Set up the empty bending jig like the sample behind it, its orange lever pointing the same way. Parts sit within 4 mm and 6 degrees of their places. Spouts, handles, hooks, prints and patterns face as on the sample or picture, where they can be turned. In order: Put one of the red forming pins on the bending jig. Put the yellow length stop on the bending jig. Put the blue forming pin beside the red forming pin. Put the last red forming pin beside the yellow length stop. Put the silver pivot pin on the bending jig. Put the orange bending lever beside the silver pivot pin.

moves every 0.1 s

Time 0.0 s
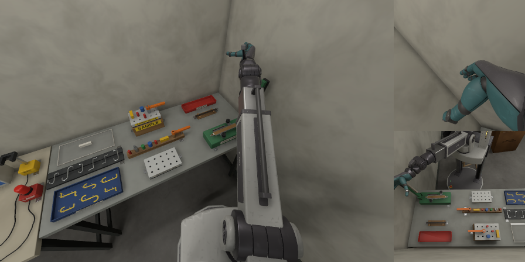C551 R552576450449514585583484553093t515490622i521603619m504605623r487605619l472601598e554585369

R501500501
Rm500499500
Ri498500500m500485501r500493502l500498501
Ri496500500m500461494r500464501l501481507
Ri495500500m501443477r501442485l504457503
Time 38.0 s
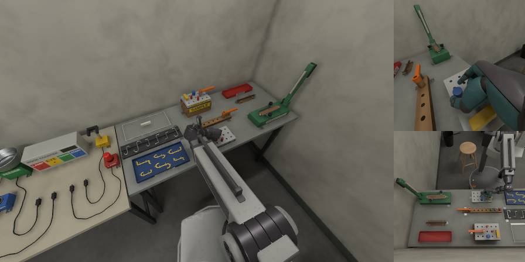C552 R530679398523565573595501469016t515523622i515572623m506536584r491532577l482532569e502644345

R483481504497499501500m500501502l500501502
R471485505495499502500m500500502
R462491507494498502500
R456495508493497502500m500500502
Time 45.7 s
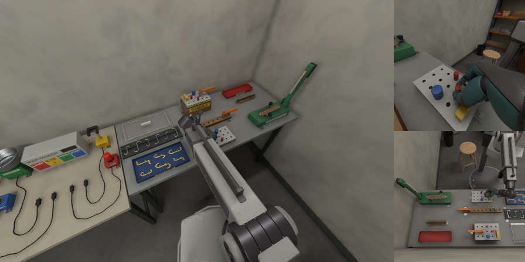C552 R526683387539582542573500432000t515537621i516562622m507532571r492528565l483531557e495640360

hold
Rt501507498i501494499
Rt501500500i500501500r500500501
Rt500499500r500500501
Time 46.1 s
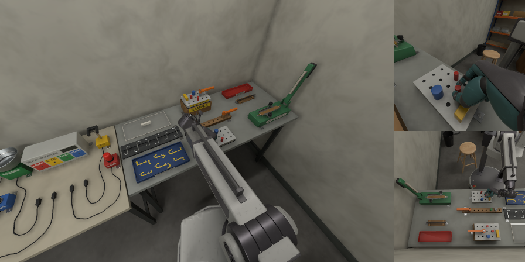C552 R526683387539582542573500432000t515536622i516562622m507532571r492528565l483531557e495640360

Rr500500499
Rt500500499i500501500r500500499
Rt500499499
Rt500495500i499505501m500500501r500500501
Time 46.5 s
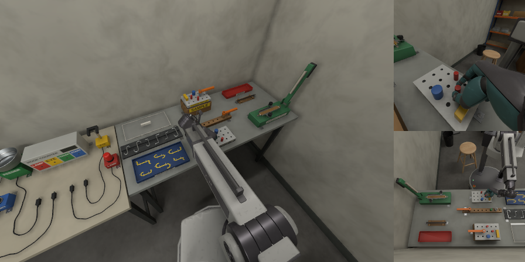C552 R526683387539582542573500432000t515534621i516564623m507532571r492528566l483531557e495640360

Rt500491500i499508500m500500505r500500503l499501504
Rt500489500i499509500m500502510r499502506l500500508
Rt500492500i500505500m500502508r499502506l499500509
Rr499502505l500500505
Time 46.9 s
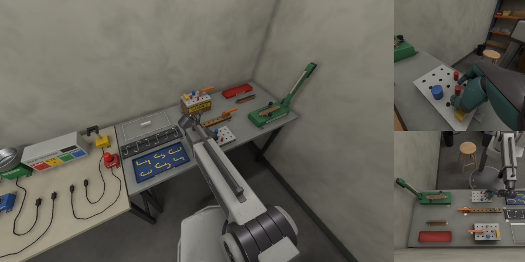C552 R526683387539582542573500432014t515524621i515573623m507533579r492530572l482531564e495640360

Rm500501503r500501503
Rm500501503r500501503l500501502
Rm500501503r500501503l500501502
Rm499501503l500501502
Rm499501503r500500502l500501504
R501497501m500501503r500500501
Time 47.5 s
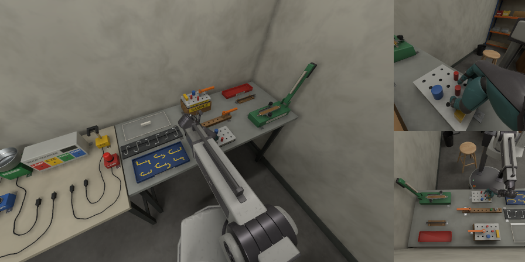C552 R526683387539582542573500432017t515522621i515573623m506535585r491531578l482532568e495640360

R501490501m500501502l500500502
R500483501m500501501l500500501
R498477502501498499500
R492477506502494498500
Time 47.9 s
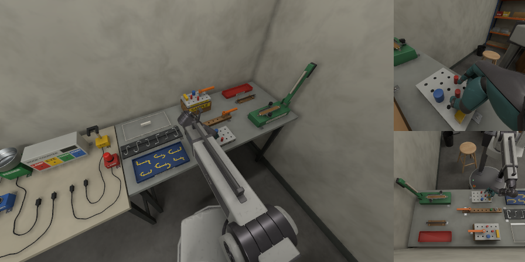C552 R526677387538582542574500433018t515522621i515573623m506536587r491532578l482532570e495635360

R483481511504489497500
R477488515506486496500
R475495517507484495500
R474499517508483495500
